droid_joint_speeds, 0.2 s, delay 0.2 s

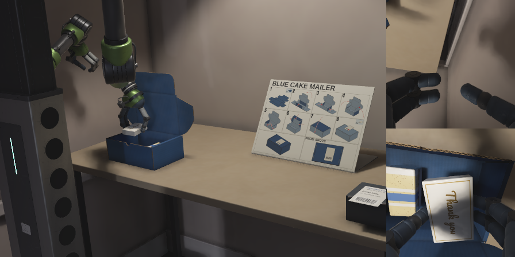R joints -50 10 77 -30 -107 -55, 385 65 906, 2 9 -100, -20 98 8, 53, tips 0 -35 145, 12 35 146, -12 35 146. L joints 11 -14 131 -42 -87 -90, 440 371 1109, 47 13 -87, -18 98 5, 24, tips 0 21 129, 12 -20 130, -12 -20 130. Torso joints 812. Base. Camera -965 -1370 1423, 74 62 -26, 63 -77 -7

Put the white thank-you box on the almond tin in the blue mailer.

[0.00, 0.01, -0.03, 0.00, 0.01, 0.01, 0.70, 0.000, 0.000, 0.000, 0.000, 0.000, 0.000, 0.000, 0.000, 0.000, 0.00, 0.00, 0.00, 0.00, 0.00, 0.00, 0.81, 0.000, 0.000, 0.000, 0.000, 0.000, 0.000, 0.000, 0.000, 0.000, 0.000, 0.000, 0.000, 0.00]
